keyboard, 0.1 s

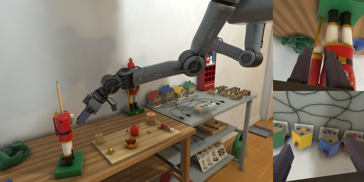R 413 212 1365, -16 96 23, -59 9 -80, 94. L -262 329 744, -67 73 -12, 17 0 -98, 29. Base. Camera 520, -1 27 96, 100 5 0

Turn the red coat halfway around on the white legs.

L> d5 r16 w4 q1 l1 z17
